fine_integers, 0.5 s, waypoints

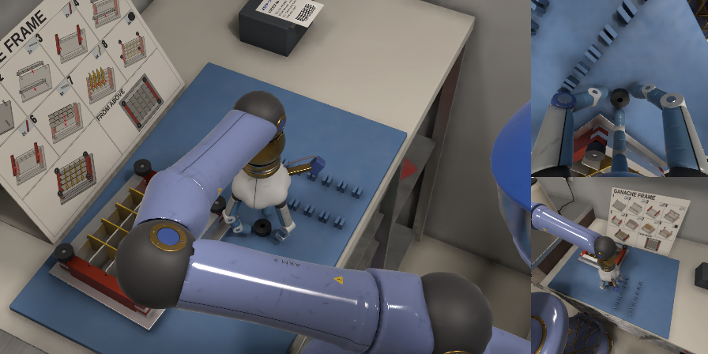R 398 -168 834, 0 0 -100, -26 97 0, 39, tips 0 -27 146, 24 14 146, -24 14 146. Base. Camera 6 505 1912, 31 -55 -78, -88 -48 -2
39848,-16848,83392,4136,-31105,10,3925,0,-2722,14601,2402,1373,14638,-2426,1396,14623,0,0,0

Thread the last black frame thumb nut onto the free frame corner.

39853,-16839,82829,4141,-31124,25,3275,0,-2322,14601,1948,1113,14543,-1971,1137,14526,5,-3,-3
